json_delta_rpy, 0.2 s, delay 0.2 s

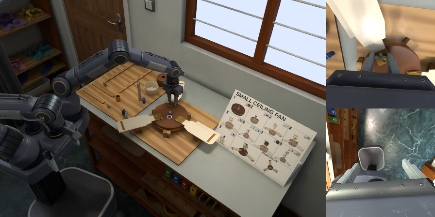R 395 -206 400, 0 0 -100, 0 -100 0, 110. L 520 498 103, 1 0 -100, 96 -29 1, 32. Base. Camera 948 -627 1201, -29 66 -69, 92 39 -1

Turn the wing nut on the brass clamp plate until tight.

{"left": {"position": {"x": -0.4, "y": -0.7, "z": -0.1}, "rotation": {"roll": 0.2, "pitch": 0.1, "yaw": -24.3}, "grip": 0.00}}
